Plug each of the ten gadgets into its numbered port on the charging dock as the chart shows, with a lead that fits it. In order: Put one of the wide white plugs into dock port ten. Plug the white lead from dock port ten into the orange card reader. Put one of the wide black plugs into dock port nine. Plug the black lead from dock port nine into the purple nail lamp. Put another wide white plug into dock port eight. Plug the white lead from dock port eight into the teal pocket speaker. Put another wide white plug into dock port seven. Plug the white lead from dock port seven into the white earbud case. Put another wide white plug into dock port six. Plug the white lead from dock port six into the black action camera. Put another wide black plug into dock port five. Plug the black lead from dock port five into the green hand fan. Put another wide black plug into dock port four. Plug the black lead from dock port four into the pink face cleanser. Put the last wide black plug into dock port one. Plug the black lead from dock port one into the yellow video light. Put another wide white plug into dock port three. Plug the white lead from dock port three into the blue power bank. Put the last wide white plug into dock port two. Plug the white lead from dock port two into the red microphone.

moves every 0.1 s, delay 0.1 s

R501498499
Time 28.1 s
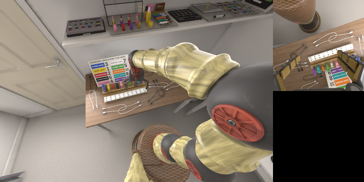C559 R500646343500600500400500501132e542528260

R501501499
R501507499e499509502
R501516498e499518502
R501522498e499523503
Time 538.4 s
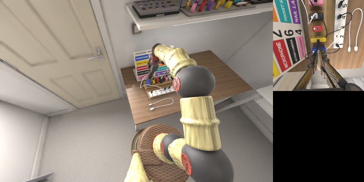C559 R529664386488599497526500403006e545558291

R501495498
R501494498
hold
hold
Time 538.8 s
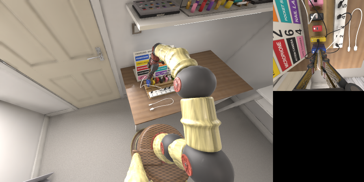C559 R529663385488599497526500403006e545557289

hold
hold
R501501499
R501503499500500500520
R501503499
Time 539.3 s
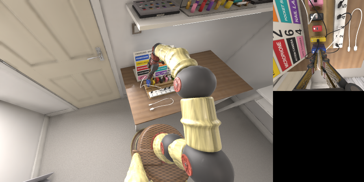C559 R529664385488599497526500403006e545557289

hold
hold
hold
hold
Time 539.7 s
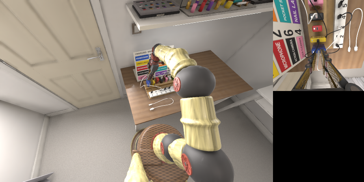C559 R529665385488599497526500403021e545558290

hold
hold
R501498499
R503495499
R506492500
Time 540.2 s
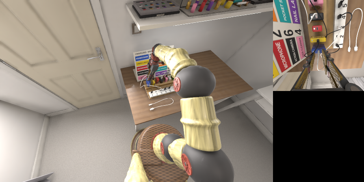C559 R530664385488599497526500403027e545558290

R509487501
R509483501
R507484501
R504488500
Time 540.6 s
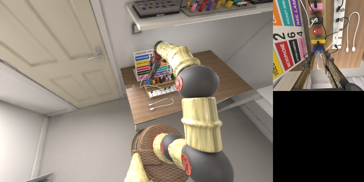C559 R533659386488599497526500403027e546556289

R502492500
hold
hold
hold
hold
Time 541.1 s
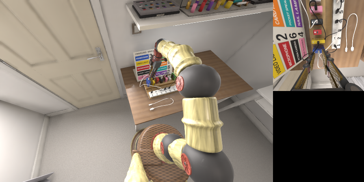C559 R533657386488599497526500403027e546555289

R501499497
R502499495
R503499491
R505498488
R506497486
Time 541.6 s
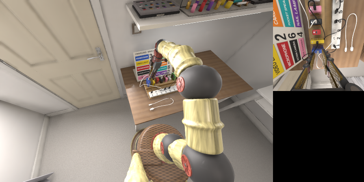C559 R534657384488599497526500403027e546555287

R506496486
R505494488
R504492490
R503492494
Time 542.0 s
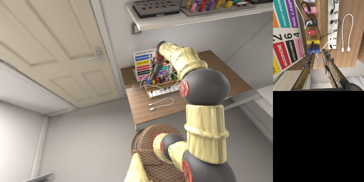C559 R535656380488599497526500403027e547553282

R502494496
hold
R501498499
hold
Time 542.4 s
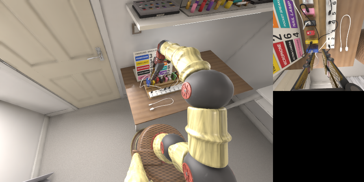C559 R536654378488599497526500403027e547552280

hold
R501494498500502500500
R501489497500504500500
R501482494500510500500
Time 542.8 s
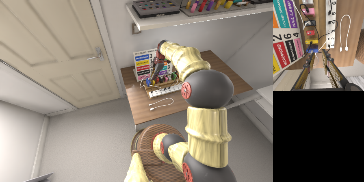C559 R536654378488599497525500403027e547552280

R501478490500518499500
R502476487501526498500
R502479484500531497500
R502484481499533497500
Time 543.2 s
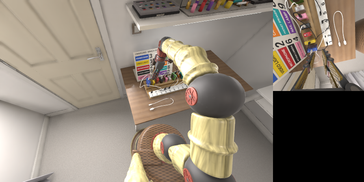C559 R536646374489599500500500400027e547549273

R501490480499534497500
R501494479499535497500
R502498477498535497500
R502502476497535497500
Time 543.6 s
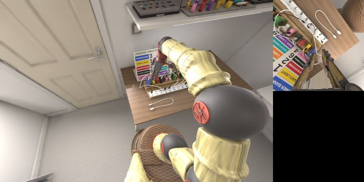C559 R536641367494600504452501412027e547546263

R502505476497534498500
R502508475498534499500
R502511474498534499500
R502513474498534499500
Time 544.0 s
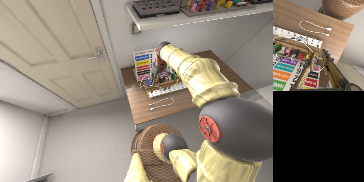C559 R537644357499600502416500446027e548545255

R501514475499534500500
R501516475499534500500
R502518475499534500500
R502519476500534500500
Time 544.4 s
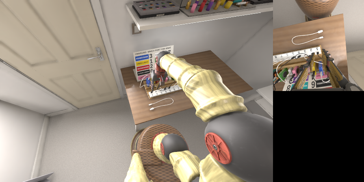C559 R537650347500600501400500494027e548545249

R501520476500534500500
R501520476500534500500
R502521477500534500500
R502521478500534500500
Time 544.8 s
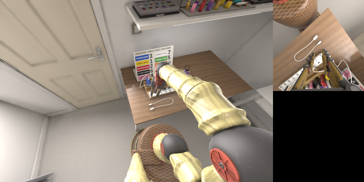C559 R537660337500600500410500543027e549547243

R501520479500534501500
R501520481500532501500
R502520483500530500500
R501518487500524500500
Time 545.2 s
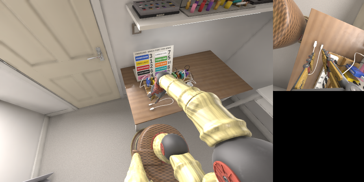C559 R537669329500600500441500581027e549548239

R501515491500517500500
R501510493500509500500
R501506496
R501502498500501500500
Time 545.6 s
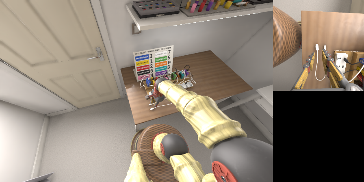C559 R537676325500600500464500593027e550549239

hold
hold
hold
R502502498
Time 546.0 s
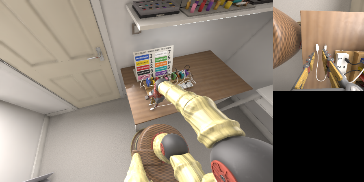C559 R538677324500600500465500594027e549549239

R503507498500499500500
R505516498
R506522498501498500500
R505527497
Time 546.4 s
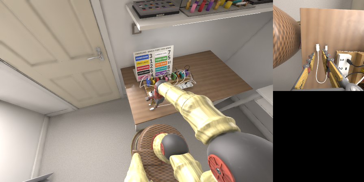C559 R539682324500600500464501593027e549550241

R504526497
R502523498
R501518499
R501514499
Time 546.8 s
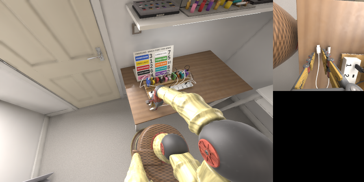C559 R540693324501600500463500593027e548553247

R501509499
R501505499500500501500
hold
R501501499500500500500
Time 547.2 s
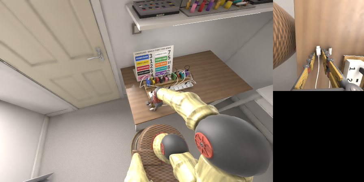C559 R540697324500600500463500593026e548554251

hold
hold
R501498500493500497500
R500495501486500494497
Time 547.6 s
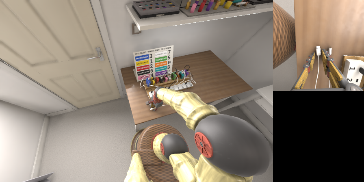C559 R540697324500600499463501593027e548554251

R499494503483500493500
R500495502484500494500
R500496501487500495500
R501497500491500496500
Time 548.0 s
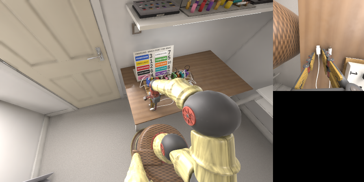C559 R540696324509597476464526590027e545555266

R501497499495500498500
hold
hold
R501499499501500500476
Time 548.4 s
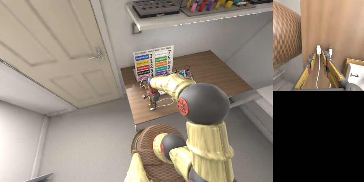C559 R539695324512595470465533588023e544556272

hold
R500499499500500500500
hold
hold
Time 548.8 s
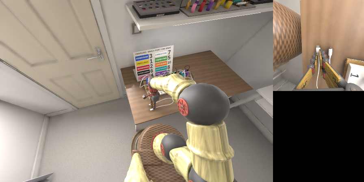C559 R539695324512595470465532588001e544556272

hold
R501498499
hold
hold
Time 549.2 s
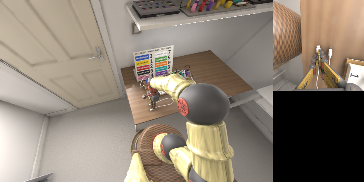C559 R539695324512595470465532588000e544556272

hold
R501499499500500500525
hold
hold
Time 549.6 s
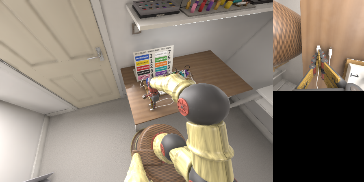C559 R539695324512595470465532588000e544556272

hold
hold
hold
hold
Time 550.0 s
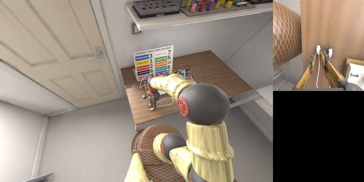C559 R539695325512595470465532588022e544556272

hold
hold
R501502499511500505500
R501505499526500511500
